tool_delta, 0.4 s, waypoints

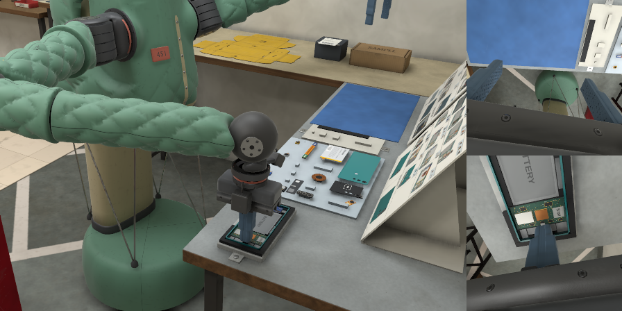R 44 565 756, -1 100 0, 90 1 -43, 0. L 433 283 1445, 0 100 0, -60 0 -80, 110. Camera 600, 2 46 89, 100 -3 0

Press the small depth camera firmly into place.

R501500504499500501500 L500500500
